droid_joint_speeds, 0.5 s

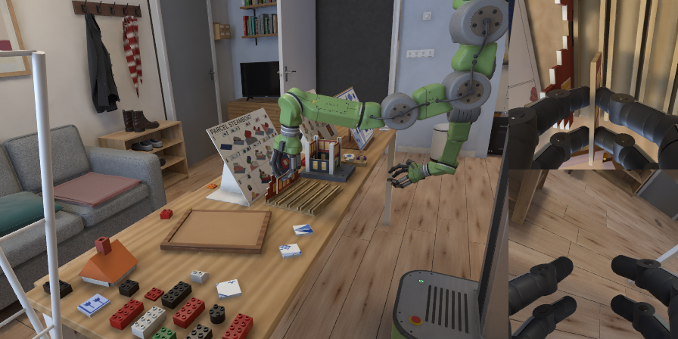R joints 80 -38 51 22 112 -66 -70, 322 -363 636, 88 -22 -42, 5 -84 55, 29, tips 18 -23 147, 18 22 147, -18 22 147, -18 -22 147. L joints 14 4 55 43 41 -113 18, 591 309 859, 18 -2 -98, -98 10 -18, 0, tips 18 7 146, 18 -7 146, -18 -7 146, -18 7 146. Torso joints 714. Base. Camera 130 1302 1278, 47 -81 -34, -87 -48 -7

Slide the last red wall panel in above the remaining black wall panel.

[0.00, 0.00, 0.00, 0.00, 0.00, 0.00, 0.00, 0.76, 0.000, 0.000, 0.000, 0.000, 0.000, 0.000, 0.000, 0.000, 0.000, 0.000, 0.000, 0.000, -0.20, -0.05, 0.52, -0.09, 0.43, -0.72, -0.09, 1.00, 0.000, 0.000, 0.000, 0.000, 0.000, 0.000, 0.000, 0.000, 0.000, 0.000, 0.000, 0.000, 0.000, 0.000, 0.000, 0.000]
